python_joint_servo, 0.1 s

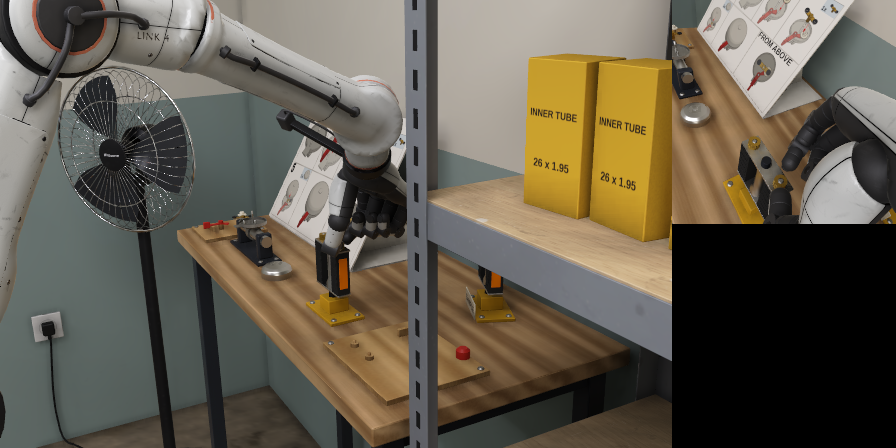R joints 7 21 94 32 49 -55, 714 68 118, -8 33 -94, 97 23 0, 10, tips 24 44 154, 25 89 157, 9 62 105, -14 57 93, -30 56 85. Torso joints 441. Camera -137 -647 506, 73 62 -30, 64 -77 -4
arm.servo_j([0.124, 0.370, 1.644, 0.553, 0.851, -0.954])
arm.gripper.move(0.010)
arm.move_thumb(0.024, 0.044, 0.154)
arm.move_index(0.025, 0.089, 0.157)
arm.move_middle(0.009, 0.062, 0.105)
arm.move_ring(-0.014, 0.057, 0.093)
arm.move_little(-0.030, 0.056, 0.085)
torso.move(0.441)

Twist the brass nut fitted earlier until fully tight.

arm.servo_j([0.123, 0.366, 1.648, 0.554, 0.848, -0.953])
arm.gripper.move(0.002)
arm.move_thumb(0.024, 0.050, 0.154)
arm.move_index(0.025, 0.084, 0.157)
arm.move_little(-0.030, 0.056, 0.084)
